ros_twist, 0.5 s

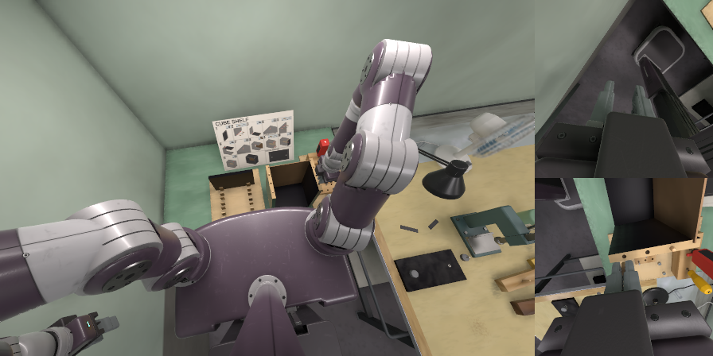R 282 -289 1118, 1 -1 -100, 100 0 1, 6. L -64 402 1264, -1 1 -100, 49 -87 -1, 30. Base. Camera -2 -10 1851, 41 -8 -91, -18 -98 0

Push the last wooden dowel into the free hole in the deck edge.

right_twist: {linear: {x: 0.002, y: -0.001, z: -0.055}, angular: {x: 0.00, y: 0.01, z: 0.00}}
right_gripper: {position: 0.000}
left_twist: {linear: {x: 0.001, y: -0.001, z: 0.000}, angular: {x: 0.00, y: 0.00, z: 0.00}}
left_gripper: {position: 0.030}
cmd_vel: {linear: {x: 0.000, y: 0.000}, angular: {z: 0.000}}
